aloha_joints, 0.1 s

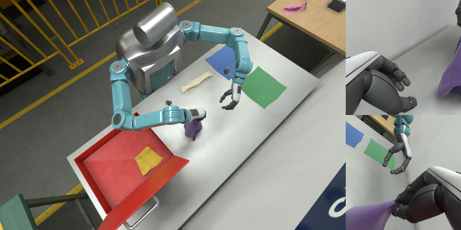R joints 99 32 -57 86 98 -75 -16, 577 -78 265, 6 16 -99, 36 92 17, 0, tips 16 38 125, 22 49 125, 5 47 125. L joints 98 46 -73 94 96 -57 37, 587 112 200, -21 -51 -83, -94 34 2, 23, tips 15 -28 124, 21 -66 125, 4 -66 125. Torso joints 206. Base. Camera 755 -342 1039, -33 21 -92, 62 78 -4
[1.707, 0.806, -1.274, 1.643, 1.677, -0.994, 0.653, 0.24, 0.015, -0.028, 0.124, 0.021, -0.066, 0.125, 0.004, -0.066, 0.125, 1.731, 0.563, -1.003, 1.496, 1.702, -1.313, -0.278, 0.00, 0.016, 0.038, 0.125, 0.022, 0.049, 0.125, 0.005, 0.047, 0.125, 0.206, 0.000, 0.000, 0.000]

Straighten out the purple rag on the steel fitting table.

[1.664, 0.720, -1.242, 1.536, 1.746, -0.967, 0.572, 0.24, 0.015, -0.027, 0.124, 0.021, -0.066, 0.125, 0.004, -0.066, 0.125, 1.747, 0.569, -0.958, 1.487, 1.764, -1.319, -0.317, 0.00, 0.016, 0.051, 0.120, 0.020, 0.040, 0.121, 0.005, 0.043, 0.123, 0.206, 0.000, 0.000, 0.000]
